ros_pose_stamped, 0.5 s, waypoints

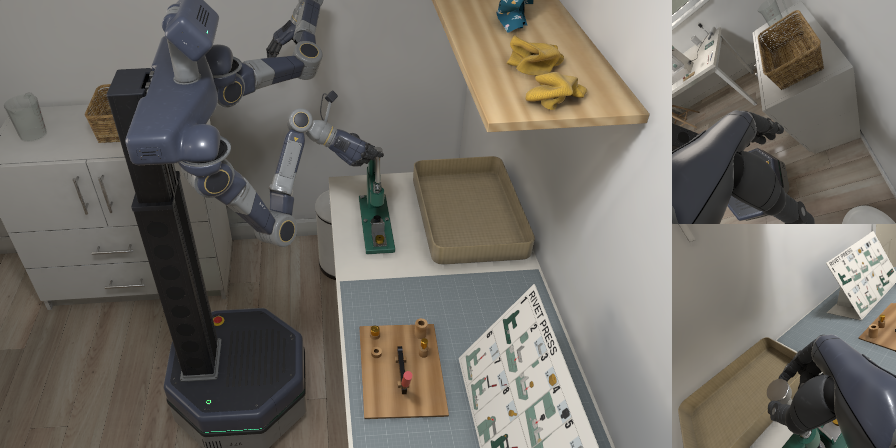R 515 42 297, 71 41 -57, 51 -86 0, 14, tips 14 26 124, 15 65 125, 7 45 63, -10 43 56, -22 41 51. L 254 696 287, 5 13 -99, 98 17 7, 96, tips 15 12 123, 21 -106 124, 4 -106 125, -13 -107 122, -28 -104 102. Base. Camera 360 -1492 1359, 2 76 -65, 100 -5 -3
right_pose: {position: {x: 0.5152, y: 0.0416, z: 0.2973}, orientation: {x: -0.856, y: -0.233, z: -0.446, w: 0.121}}
right_gripper: {position: 0.0136}
right_thumb: {thumb_x: 0.0144, thumb_y: 0.0265, thumb_z: 0.1243}
right_index: {index_x: 0.0149, index_y: 0.0654, index_z: 0.1254}
right_middle: {middle_x: 0.0068, middle_y: 0.0448, middle_z: 0.0627}
right_ring: {ring_x: -0.0101, ring_y: 0.0434, ring_z: 0.0557}
right_little: {little_x: -0.0217, little_y: 0.0414, little_z: 0.0509}
left_pose: {position: {x: 0.2543, y: 0.6964, z: 0.2868}, orientation: {x: -0.641, y: -0.764, z: -0.065, w: 0.020}}
left_gripper: {position: 0.0960}
left_thumb: {thumb_x: 0.0150, thumb_y: 0.0121, thumb_z: 0.1230}
left_index: {index_x: 0.0211, index_y: -0.1057, index_z: 0.1242}
left_middle: {middle_x: 0.0040, middle_y: -0.1063, middle_z: 0.1253}
left_ring: {ring_x: -0.0126, ring_y: -0.1069, ring_z: 0.1216}
left_little: {little_x: -0.0282, little_y: -0.1044, little_z: 0.1022}
base: {forward: 0.0000, left: 0.0000, turn_left: 0.000}

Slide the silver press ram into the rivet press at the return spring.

right_pose: {position: {x: 0.5157, y: 0.0419, z: 0.2851}, orientation: {x: -0.855, y: -0.233, z: -0.447, w: 0.121}}
right_gripper: {position: 0.0000}
right_thumb: {thumb_x: 0.0184, thumb_y: 0.0475, thumb_z: 0.1183}
right_index: {index_x: 0.0183, index_y: 0.0450, index_z: 0.1186}
right_ring: {ring_x: -0.0102, ring_y: 0.0437, ring_z: 0.0554}
right_little: {little_x: -0.0210, little_y: 0.0405, little_z: 0.0518}
left_pose: {position: {x: 0.2541, y: 0.6963, z: 0.2868}, orientation: {x: -0.641, y: -0.764, z: -0.065, w: 0.020}}
base: {forward: 0.0000, left: -0.0001, turn_left: 0.000}
